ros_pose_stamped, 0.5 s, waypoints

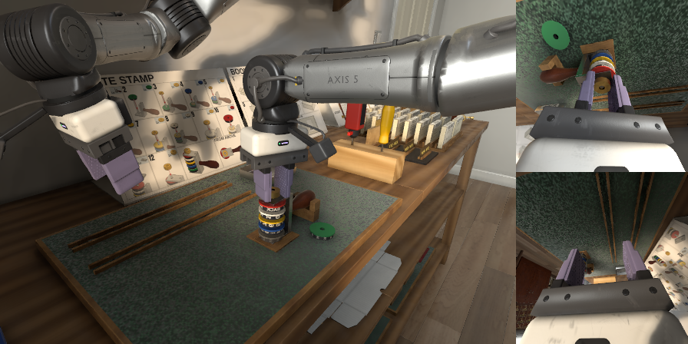R 546 -216 987, -28 0 -96, 1 -100 0, 62. L 346 -94 934, 0 0 -100, 93 -36 0, 25. Base. Camera 719 208 1157, -69 -62 -37, -67 74 1
right_pose: {position: {x: 0.5461, y: -0.2163, z: 0.9874}, orientation: {x: -0.990, y: -0.003, z: 0.141, w: 0.000}}
right_gripper: {position: 0.0620}
left_pose: {position: {x: 0.3459, y: -0.0940, z: 0.9337}, orientation: {x: 0.825, y: 0.565, z: -0.001, w: 0.001}}
left_gripper: {position: 0.0248}
base: {forward: 0.0000, left: 0.0000, turn_left: 0.000}

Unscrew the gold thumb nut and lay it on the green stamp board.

right_pose: {position: {x: 0.5463, y: -0.2164, z: 0.9877}, orientation: {x: -0.991, y: -0.002, z: 0.136, w: -0.002}}
left_pose: {position: {x: 0.3454, y: -0.0947, z: 0.9334}, orientation: {x: 0.416, y: 0.909, z: 0.001, w: -0.001}}
left_gripper: {position: 0.0169}
